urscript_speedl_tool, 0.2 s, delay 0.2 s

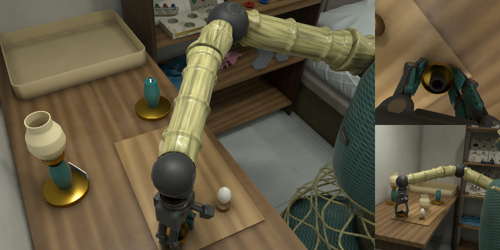R -26 767 405, 0 100 0, -53 1 -85, 56. Base. Camera 1597, 0 70 71, 100 0 0

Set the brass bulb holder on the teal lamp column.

speedl(in_tool([-0.004, -0.004, -0.055, 0.00, 0.00, 0.00]), a=5)
rq_move(151)
set_base([0.000, 0.000, 0.00])
